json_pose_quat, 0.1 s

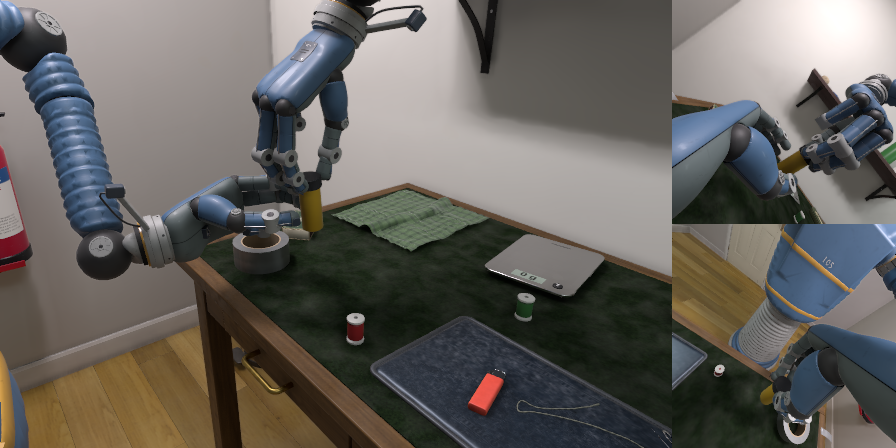R 653 -44 237, 11 4 -99, -98 19 -10, 32, tips 27 46 197, 42 103 199, 11 105 199, -18 68 90. L 643 -12 170, 50 -86 2, -86 -50 -12, 53, tips 27 -35 198, 42 -113 200, 11 -114 199, -18 -65 106. Camera 94 -585 482, 69 60 -40, 65 -76 0
{"right": {"position": [0.653, -0.044, 0.237], "rotation": [0.056, -0.635, 0.770, -0.018], "gripper": 0.032, "thumb": [0.027, 0.046, 0.197], "index": [0.042, 0.103, 0.199], "middle": [0.011, 0.105, 0.199], "ring": [-0.018, 0.068, 0.090]}, "left": {"position": [0.643, -0.012, 0.170], "rotation": [0.320, 0.584, -0.384, 0.640], "gripper": 0.053, "thumb": [0.027, -0.035, 0.198], "index": [0.042, -0.113, 0.200], "middle": [0.011, -0.114, 0.199], "ring": [-0.018, -0.065, 0.106]}}

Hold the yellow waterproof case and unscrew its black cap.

{"right": {"rotation": [0.056, -0.635, 0.770, -0.017], "gripper": 0.017, "thumb": [0.029, 0.075, 0.189], "index": [0.040, 0.089, 0.195], "middle": [0.010, 0.092, 0.194]}, "left": {"position": [0.651, -0.029, 0.171], "rotation": [0.319, 0.586, -0.383, 0.639], "gripper": 0.047, "thumb": [0.026, -0.038, 0.198], "index": [0.042, -0.109, 0.200], "middle": [0.011, -0.110, 0.199], "ring": [-0.018, -0.065, 0.107]}}
